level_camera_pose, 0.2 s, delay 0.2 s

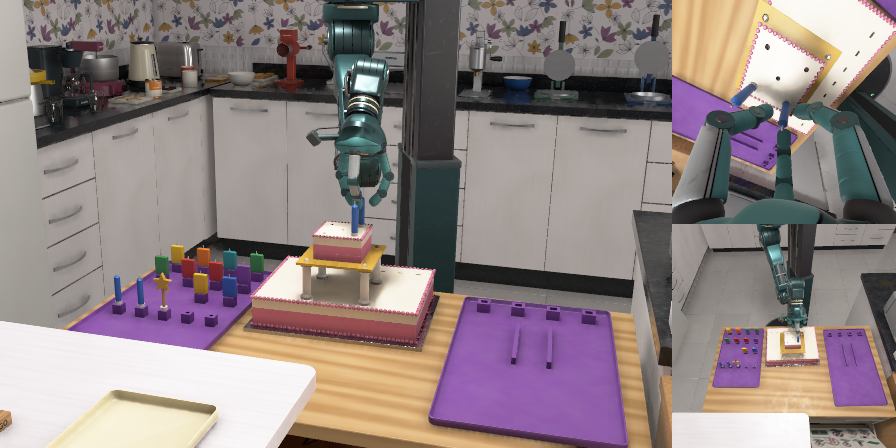R 52 408 1499, 2 100 -10, 30 9 95, 30, tips 0 -23 152, 20 12 152, -20 12 152. Base. Camera 653, 0 29 96, 100 -1 0
R513602625502600490530509595030t500500500i500500500m500500500 B500500500

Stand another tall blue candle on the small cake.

R502595625501600490537509593030
